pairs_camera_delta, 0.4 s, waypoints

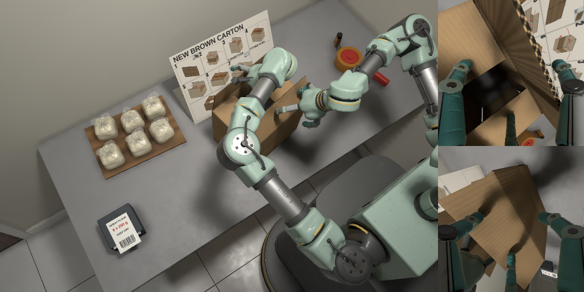R 242 -118 1103, -32 4 95, -32 94 -15, 103, tips 0 -60 146, 51 29 147, -51 30 146. L 101 -198 1175, -28 10 95, -63 -77 -10, 142, tips 0 82 146, 69 -39 148, -69 -40 148. Base. Camera 1252, 0 -40 -92

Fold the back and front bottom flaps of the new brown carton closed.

R: position x=-21 y=-3 z=+49 rotation rx=-0.4 ry=-0.1 rz=-0.3 grip=+1 thumb thumb_x=+0 thumb_y=+0 thumb_z=+0 index index_x=+0 index_y=+0 index_z=+0 middle middle_x=+0 middle_y=+0 middle_z=+0 | L: position x=-2 y=+2 z=+3 rotation rx=-2.7 ry=+2.0 rz=-0.9 thumb thumb_x=+0 thumb_y=-1 thumb_z=+1 index index_x=+2 index_y=-3 index_z=-1 middle middle_x=+0 middle_y=-3 middle_z=+0 | base forward=+0 left=+0 turn_left=+0.0
